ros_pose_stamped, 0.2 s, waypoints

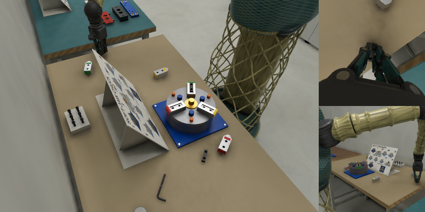R 717 -518 42, 0 1 -100, 25 -97 0, 14. Base. Camera 1217 495 832, -44 -47 -76, -74 68 1
pose: {position: {x: 0.7173, y: -0.5183, z: 0.0416}, orientation: {x: -0.992, y: -0.124, z: -0.002, w: 0.003}}
gripper: {position: 0.0137}
base: {forward: 0.0000, left: 0.0000, turn_left: 0.000}

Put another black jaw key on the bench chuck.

pose: {position: {x: 0.7216, y: -0.4113, z: 0.0758}, orientation: {x: -0.951, y: -0.308, z: 0.000, w: 0.001}}
gripper: {position: 0.0000}
base: {forward: 0.0000, left: 0.0000, turn_left: -0.001}
